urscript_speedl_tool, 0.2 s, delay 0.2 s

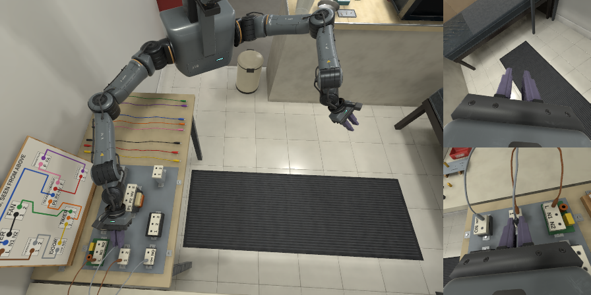R -402 897 33, -4 63 -78, -100 0 5, 10. L 583 837 516, 71 63 -32, -63 37 -68, 23. Base. Camera 986, -1 90 44, 100 1 0

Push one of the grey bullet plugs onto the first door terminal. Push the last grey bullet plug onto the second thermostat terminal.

speedl(in_tool([-0.013, 0.002, 0.037, 0.00, 0.00, 0.00]), a=5) # right
rq_move(254) # right
speedl(in_tool([0.000, 0.000, 0.000, 0.00, 0.00, 0.00]), a=5) # left
rq_move(192) # left
set_base([0.000, 0.000, 0.00])
